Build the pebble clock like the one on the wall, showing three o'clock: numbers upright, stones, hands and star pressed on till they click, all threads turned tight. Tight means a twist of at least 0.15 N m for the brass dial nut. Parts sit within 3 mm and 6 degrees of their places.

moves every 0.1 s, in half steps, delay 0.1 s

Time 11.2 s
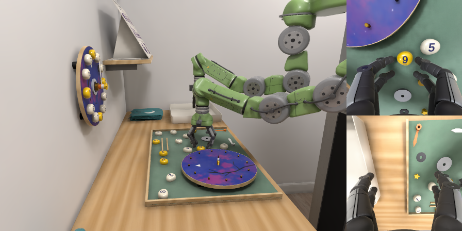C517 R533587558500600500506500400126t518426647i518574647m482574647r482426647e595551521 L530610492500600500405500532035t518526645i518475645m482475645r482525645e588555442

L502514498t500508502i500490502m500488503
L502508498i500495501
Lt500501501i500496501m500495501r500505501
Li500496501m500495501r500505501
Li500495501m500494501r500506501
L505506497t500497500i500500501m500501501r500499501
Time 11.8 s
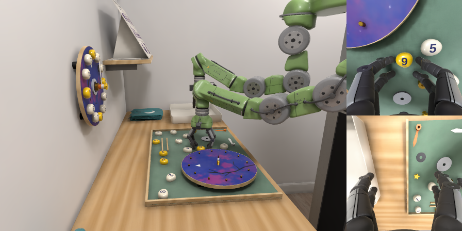C517 R533587558500600500506500400126t518426647i518574647m482574647r482426647e595551521 L529612493499600500405500532044t518531647i518471646m482472646r482529646e588555442

L505504497t500491500i500507501m500508501r500492501
L505500497t500487499i500511500m500511500r500488500
L504500497t500488500i500513500m500512500r500487500
Lt500500499i500500499m500506499r500493499
Lt500497499i500504499m500501500
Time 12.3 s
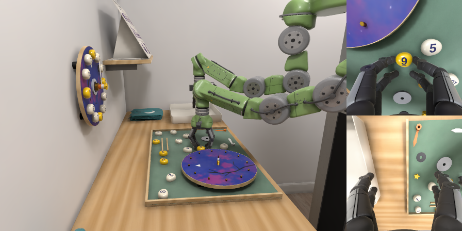C517 R533587558500600500506500400126t518426647i518574647m482574647r482426647e595551521 L529611493500600500405500532033t518523648i518475648m482482647r482519647e588555442

Lt500493497i500509497m500504498r500495498
Lt500490497i500511497m500507497r500492497
Li500512497
L504494497
L504472491500502500500m500501500r500499500
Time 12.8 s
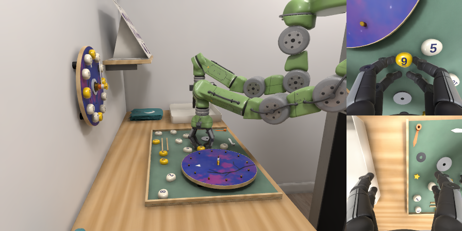C517 R533587558500600500506500400126t518426647i518574647m482574647r482426647e595551521 L530611492500600499405500532032t518523647i518475647m482489644r482511644e588555442

L506444480502508500500
L513432446502524500500
L520434410500540500500
L526446387498550500500
L528462376498554498500
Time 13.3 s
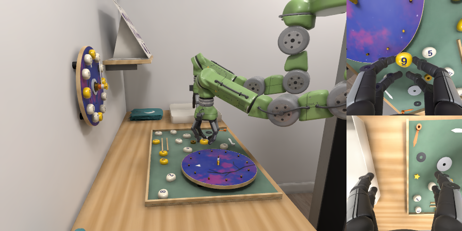C517 R533587558500600500506500400126t518426647i518574647m482574647r482426647e595551521 L533596475499600501417499556032t518523647i518475647m482489644r482511644e594555431

L527474372498556498500
L527482372498556498500
L527488370498556498500
L526494366498558498500
L524502367498558498500
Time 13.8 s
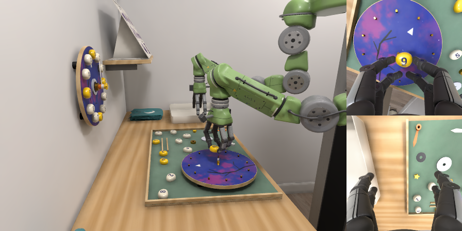C517 R533587558500600500506500400126t518426647i518574647m482574647r482426647e595551521 L540591444499600501452499588032t518523647i518475647m482489644r482511644e606552416

L525510370498556498500e547498460
L521520392498546500500e535512472
L514530420498536500500e525514483
L507530454498520498500
L505522485
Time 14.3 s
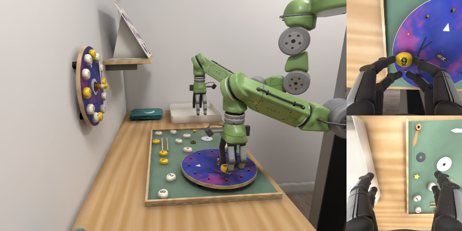C517 R533586557500600500506500400126t518426647i518574647m482574647r482426647e595551521 L544596416500600501492499600032t518523647i518475647m482489644r482511644e618553406

L504516497
R502498500 L502510500
hold
hold
hold
L502508500
